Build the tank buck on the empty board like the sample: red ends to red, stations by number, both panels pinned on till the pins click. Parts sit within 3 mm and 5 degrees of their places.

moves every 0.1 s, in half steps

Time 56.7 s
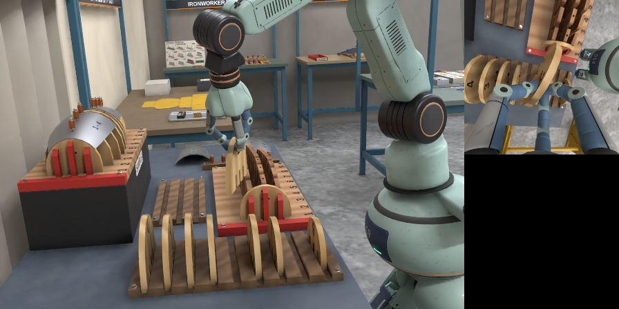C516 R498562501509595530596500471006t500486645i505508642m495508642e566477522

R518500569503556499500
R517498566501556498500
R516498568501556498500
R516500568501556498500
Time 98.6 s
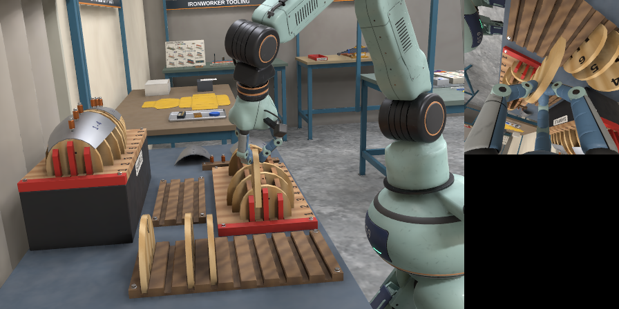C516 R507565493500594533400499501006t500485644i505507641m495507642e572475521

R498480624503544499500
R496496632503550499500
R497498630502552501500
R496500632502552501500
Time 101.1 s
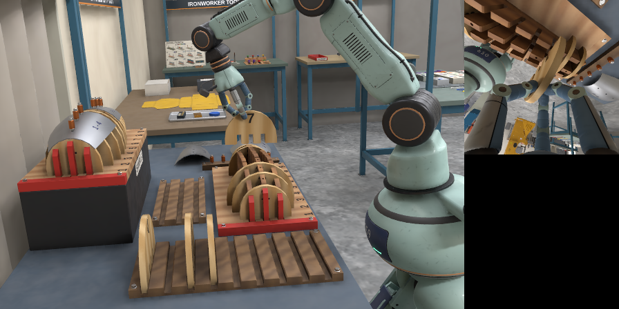C516 R504568607536593503493500600006t500485644i505507641m495507642e553487561

R497522503499498497500
R500522500
R500526500
R500540500
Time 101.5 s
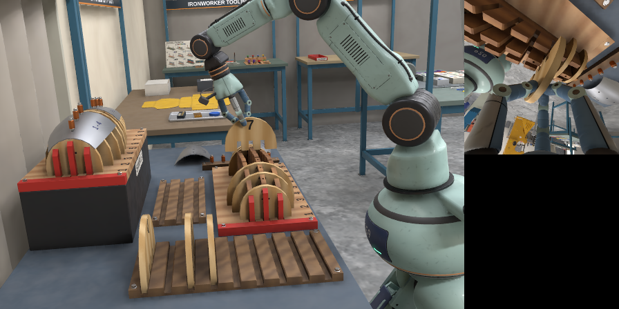C516 R504574607537593503492500600006t500485644i505507641m495507642e551489562

R500554500
R500558500
R500556500
R500542500
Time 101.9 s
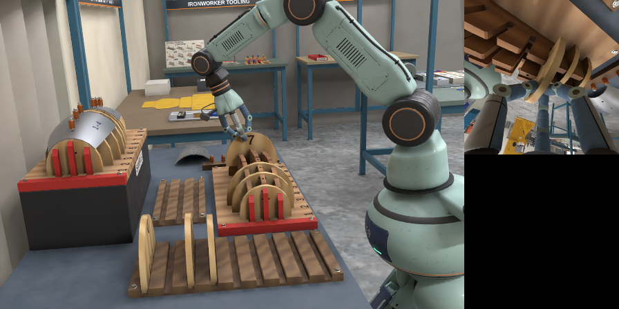C516 R504586607537593502493500600006t500485644i505507641m495507642e548492564

R501530498
R501524498
R500526500
R500526500
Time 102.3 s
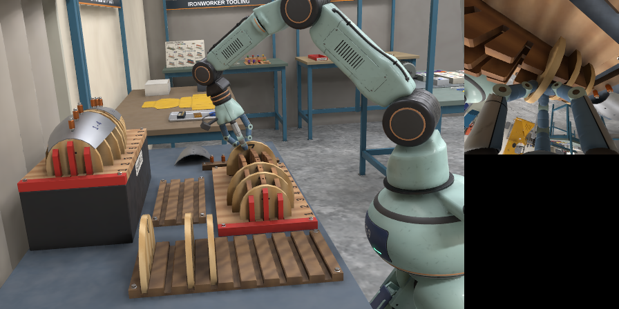C516 R504593607537593502492500600006t500485644i505507641m495507642e546494564

R500522500
R500512500
hold
hold
Rt500522487i480485483m521485482
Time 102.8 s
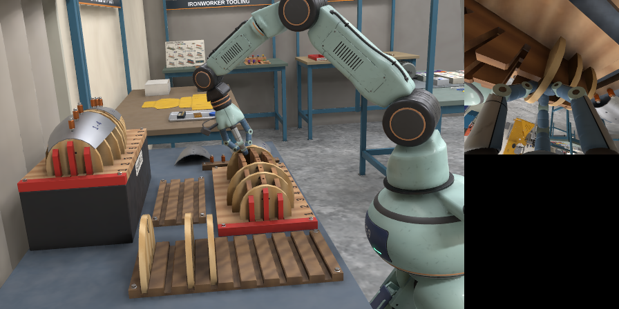C516 R504596607537593503492500600006t500485644i505507641m495507642e545495565

R500498500t500508496i492494495m508494495
Rt500499500i501500500m499500500
Rt500498500i502501500m498501500
hold
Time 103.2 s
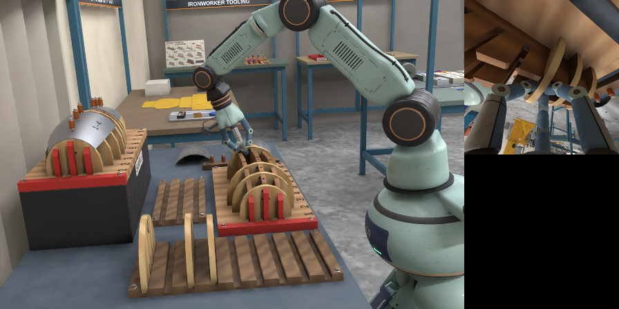C516 R504595607537593503492500600010t500483645i506508642m493508643e545495565

R500498500t500501499i500500499m500500499
R500488500t500498499i502501500m499501500
R498474499
R498450495500498500500
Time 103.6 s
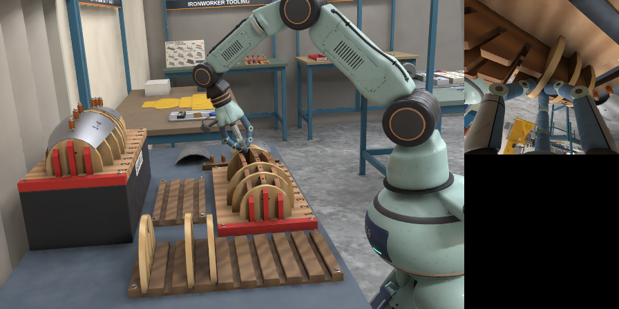C516 R504592607537593503492500600013t500481644i508509642m492509642e546494564

R497434481500494500500t500499501i505501502m494502502
R489452441500480500500t500498502i508502504m492502503
R481482400500466500500t500498502i509502504m491502503
R479496379500458500500t500498501i507501503m493501502
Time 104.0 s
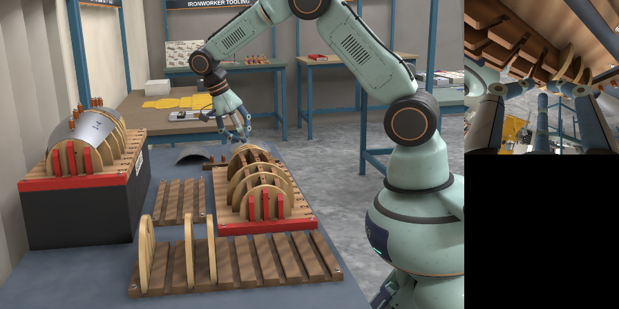C516 R502583595536593508478500598023t500479646i515511645m485511645e550487556

R477498374498456499500i505501502m495501502
R478500377498458499500
R479502379497460501500t500499500
R477500378497458501500
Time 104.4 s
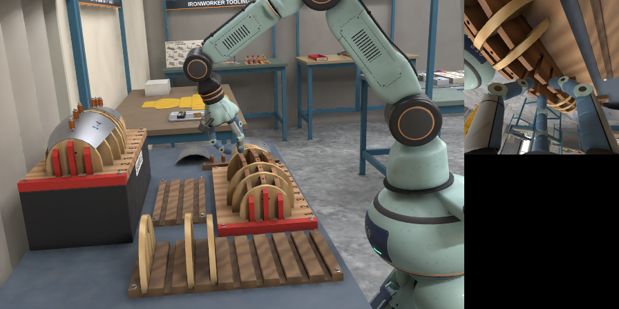C516 R497583568531593519448500585029t500478646i519511647m481512647e553483542

R478500377497458501500
R477500378499458502500
R477500378497458501500
R478500377498458499500
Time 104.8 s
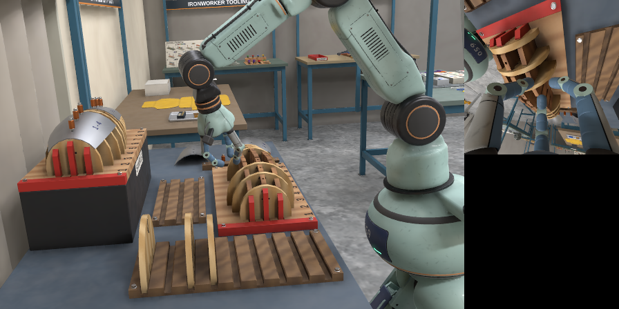C516 R492583541523593528423500564030t500477646i519512647m481512647e554483532

R478500377498458499500
R477500378497458501500
R479500379497458501500
R477500378497458501500
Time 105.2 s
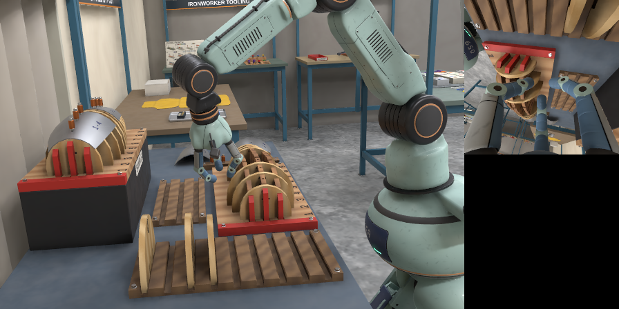C516 R488583514513593533407500536030t500477646i519512647m481512647e552485521

R477500378499458502500
R477502378499458502500
R479504384497458501500
R485520406498466499500
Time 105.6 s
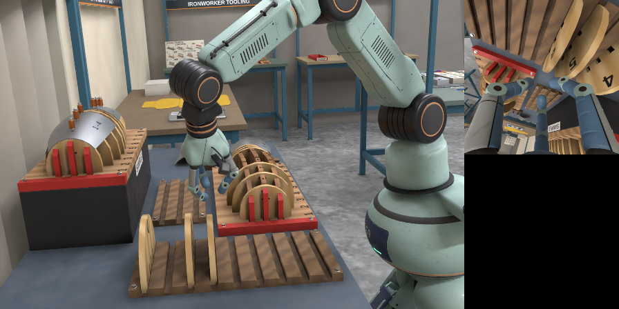C516 R483583487501594535400500504030t500477646i519512647m481512647e550491508

R489538436497478501500
R491540466497488501500
R498530490
R500516500
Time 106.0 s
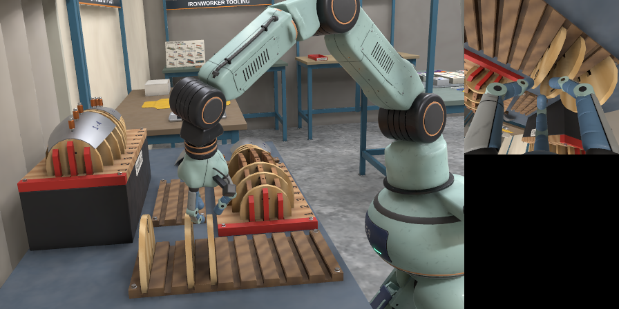C516 R481590478497594534400500493030t500477646i519512647m481512647e547496503

hold
hold
hold
hold
R501514498
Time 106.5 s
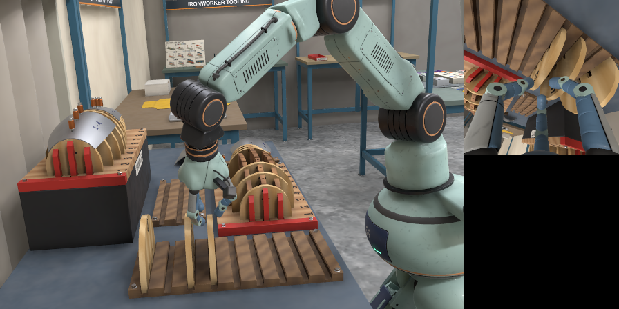C516 R481591478497594534400500493030t500477646i519512647m481512647e547496503

R502530496t500505500i495497500m505497500
R502536496t500511500i491494500m509494500
R502532496500502500500t500509501i493496500m507496500
R499518497t500508497i488493494m511493494
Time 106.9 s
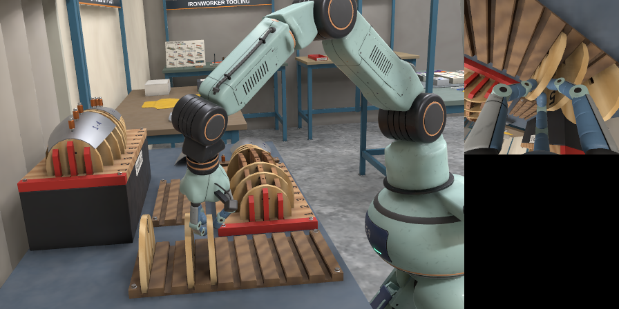C516 R482598477498594534400500494016t500484647i513509647m486509647e545498501

Rt500518489i477486483m523486483
R500502500t500528479i468479470m532479470
Rt500530479i474480475m526480475
Rt500532478i475480476m525480476
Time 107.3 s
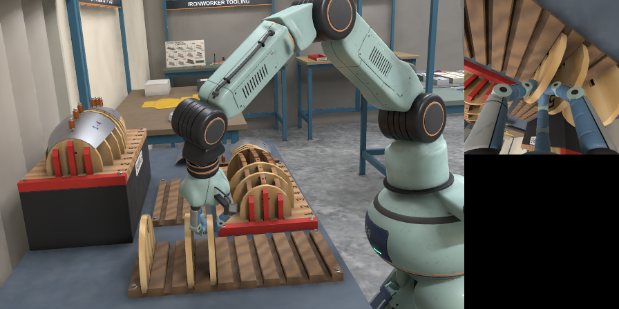C516 R482599477498594534400500494006t500485645i505507642m495507642e545499501

Rt500530479i472480472m528480472
hold
hold
R500486500t500530480m528480473
R502472501
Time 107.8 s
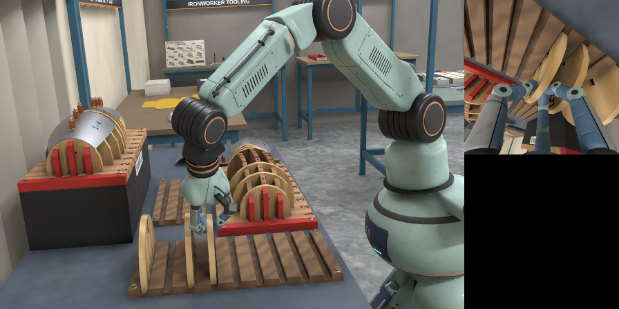C516 R482598477498594534400500494005t500485645i505507643m495507642e545498501

R508448508
R515426515
R525406527
R533394534
